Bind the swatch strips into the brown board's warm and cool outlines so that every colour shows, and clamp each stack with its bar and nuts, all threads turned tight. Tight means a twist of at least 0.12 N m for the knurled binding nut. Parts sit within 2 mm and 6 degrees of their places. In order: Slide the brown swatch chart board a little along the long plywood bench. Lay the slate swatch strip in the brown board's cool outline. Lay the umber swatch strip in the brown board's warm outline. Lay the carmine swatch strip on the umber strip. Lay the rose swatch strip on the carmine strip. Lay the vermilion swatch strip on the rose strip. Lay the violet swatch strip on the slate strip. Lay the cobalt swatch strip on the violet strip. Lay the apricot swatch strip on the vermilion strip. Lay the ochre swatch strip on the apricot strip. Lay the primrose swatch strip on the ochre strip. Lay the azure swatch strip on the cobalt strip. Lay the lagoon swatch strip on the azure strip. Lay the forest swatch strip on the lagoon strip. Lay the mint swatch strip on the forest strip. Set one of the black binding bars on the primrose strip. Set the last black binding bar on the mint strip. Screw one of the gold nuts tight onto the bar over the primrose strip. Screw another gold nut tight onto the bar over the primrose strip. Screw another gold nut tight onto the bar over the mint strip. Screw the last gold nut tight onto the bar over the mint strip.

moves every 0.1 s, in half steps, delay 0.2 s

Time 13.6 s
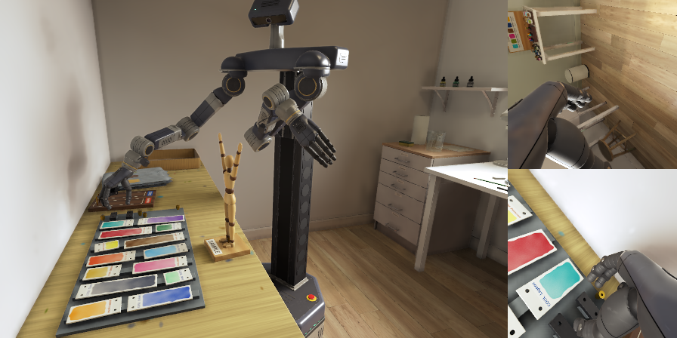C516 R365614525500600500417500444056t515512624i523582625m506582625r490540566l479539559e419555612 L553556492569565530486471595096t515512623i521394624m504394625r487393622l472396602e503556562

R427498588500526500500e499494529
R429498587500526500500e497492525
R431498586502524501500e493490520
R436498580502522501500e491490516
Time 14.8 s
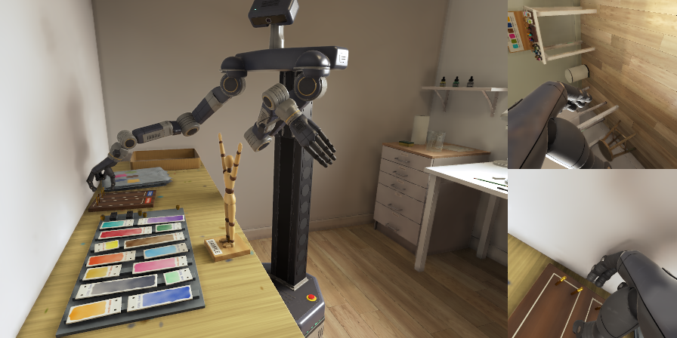C516 R335614562500600500403500476056t515511624i523583625m506583625r490540566l479539559e418551622 L553556492569565530486471595096t515512623i521394624m504394625r487393622l472396602e503556562

R504508501
R504522501
R502536501
R501542498500500500500
R504536501
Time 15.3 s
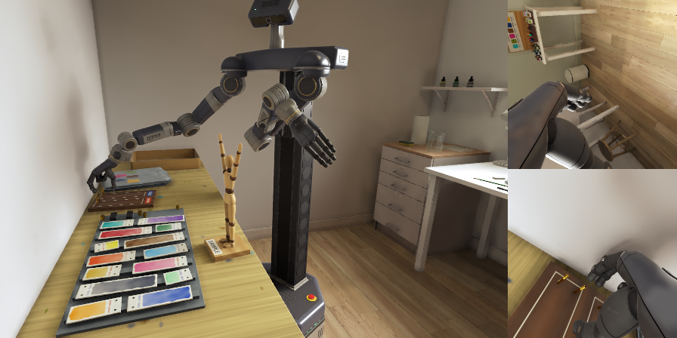C516 R335618562500600500403500476056t515511624i523583625m506583625r490540566l479539559e418552621 L553556492569565530486471595096t515512623i521394624m504394625r487393622l472396602e503556562

R512522501
R520508507
R527500510
R535498513
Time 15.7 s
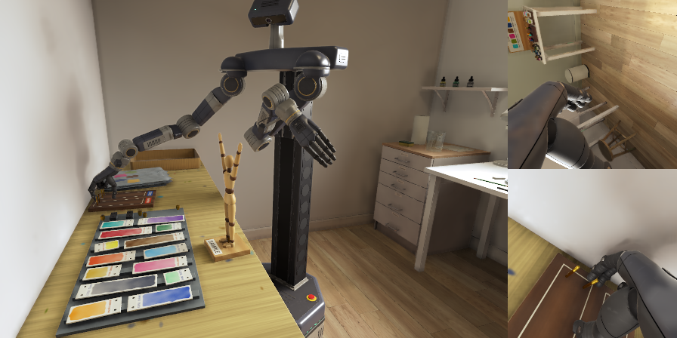C516 R336625563500600500403500476057t515511624i523584625m506583625r490540566l479539559e420555620 L553556492569565530486471595096t515512623i521394624m504394625r487393622l472396602e503556562

R543498516i500494500
R547498516i500492501e527518531
R547500516i499490501
R544500517i499488501
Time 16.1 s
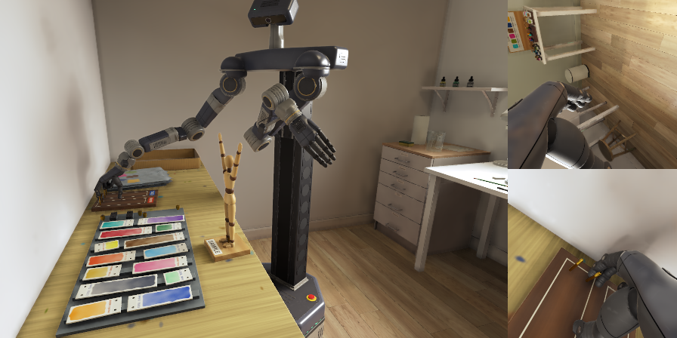C516 R343624565500600500403500476060t515511624i524589625m506583625r490540566l479539559e426559626 L553556492569565531486471595096t515512623i521394624m504394625r487393622l472396602e503556562

R544500517i498487500
R541500515i499486500
R534500512i498487499
R521500508i499488499
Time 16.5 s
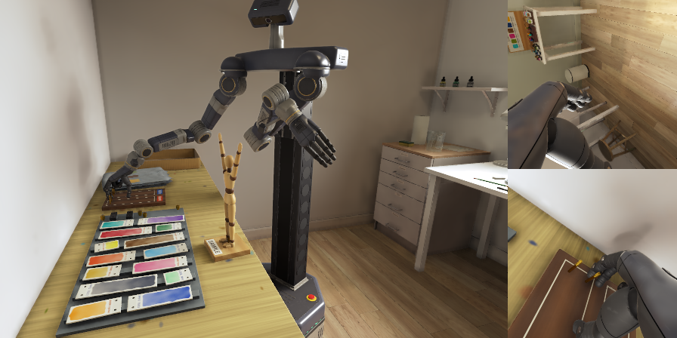C516 R351624568499600500403499476058t515511624i524587626m506583625r490540566l479539559e434563631 L553556492569565531486471595096t515512623i521394624m504394625r487393622l472396602e503556562

R512500504i498489499
hold
R504498501
hold
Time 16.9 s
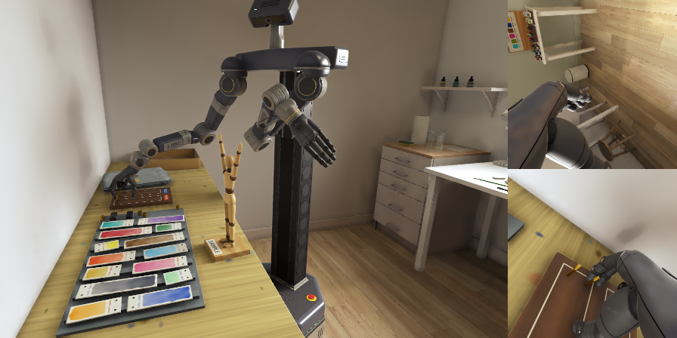C516 R354625569500600500403500476055t515511624i524580625m506583625r490540566l479539559e436564631 L553556492569565530486471595096t515512623i521394624m504394625r487393622l472396602e503556562

Ri500496499
hold
Ri500499500
Ri500501500
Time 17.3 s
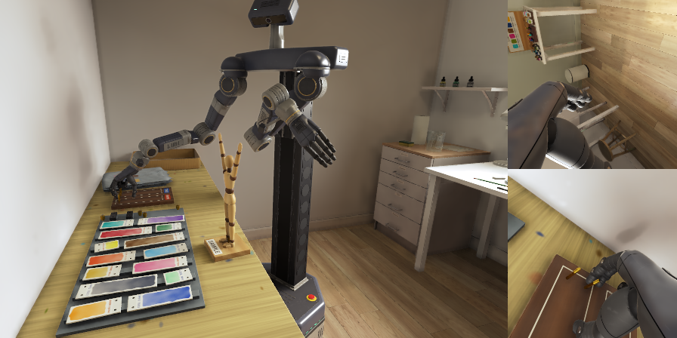C516 R355625569500600500403500476054t515511624i523577625m506583625r490540566l479539559e436564631 L553556492569565530486471595096t515512623i521394624m504394625r487393622l472396602e503556562

hold
Ri500503500
R500496500i501504500
R497494498i501504500
R497486498
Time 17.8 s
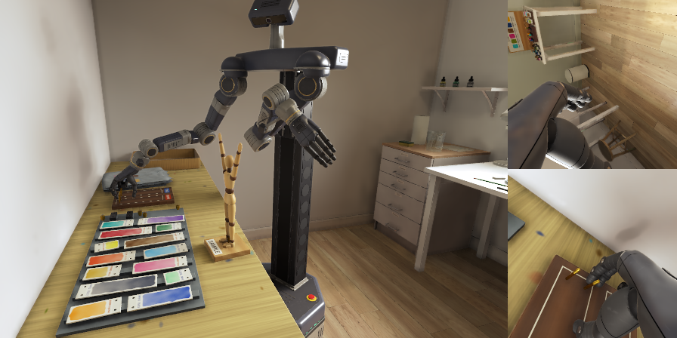C516 R355624569500600500403500476055t515511624i523579625m506583625r490540566l479539559e435564631 L553556492569565530486471595096t515512623i521394624m504394625r487393622l472396602e503556562

R498474499
R503462502500504500500
R508454503500510500500e495494507
R509464504500524500500e498500496
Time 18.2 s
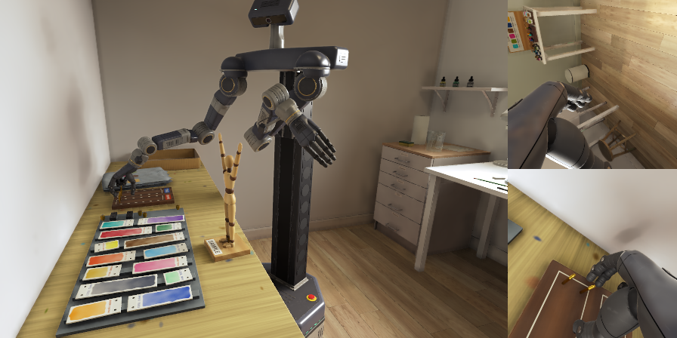C516 R354618569500600500402500478056t515511624i524582625m506583625r490540566l479539559e435563632 L553556492569565530486471595096t515512623i521394624m504394625r487393622l472396602e503556562

R512480504500538500500e503508482
R518492506502552501500e505512469
R521494508502564501500e501512461
R523496509502576501500e492506453
